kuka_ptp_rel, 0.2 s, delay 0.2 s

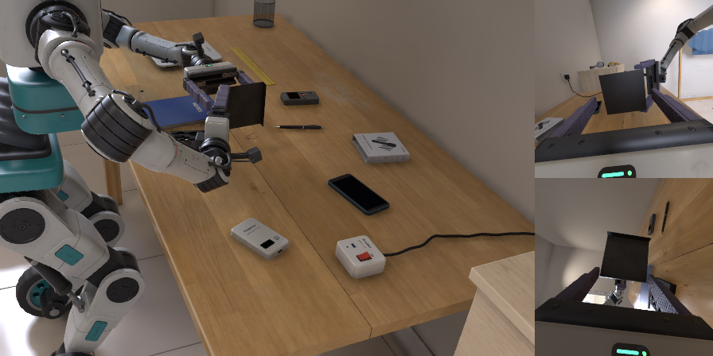R joints 77 85 -122 114 27 47 -60, 390 -194 148, 42 91 0, 0 0 -100, 111. L joints 39 27 -63 96 -48 28 -85, 436 -133 148, 9 -100 0, -100 -9 0, 127. Torso joints 282. Base. Camera -45 -1381 817, 35 75 -55, 92 -38 7

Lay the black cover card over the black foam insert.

R: GRIP(107.4)
L: PTP_REL {A1 1.44, A2 -1.87, A3 -1.42, A4 -1.31, A5 -0.93, A6 -1.17, A7 1.28}
